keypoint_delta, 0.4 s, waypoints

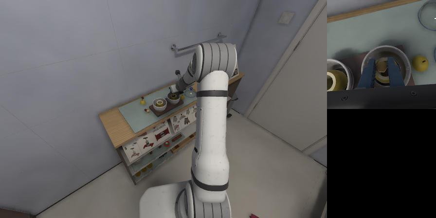R 69 557 742, -30 78 55, 89 1 46, 20. Camera 1472, 0 70 71, 100 0 0

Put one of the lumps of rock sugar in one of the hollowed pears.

R504506502505499503498499499
